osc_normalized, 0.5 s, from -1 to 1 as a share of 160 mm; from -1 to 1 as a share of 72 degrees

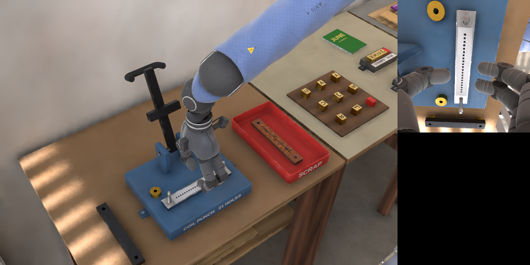R 596 165 891, -1 1 -100, -100 -1 1, 39, tips 0 -32 158, 15 30 160, -15 29 160. Camera -11 579 1779, 58 -40 -71, -57 -82 -1

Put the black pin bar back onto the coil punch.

[0.019, 0.526, 0.130, -0.003, 0.003, -0.435, 0.67, 0.000, 0.031, -0.009, 0.000, -0.025, -0.006, 0.000, -0.024, -0.006]
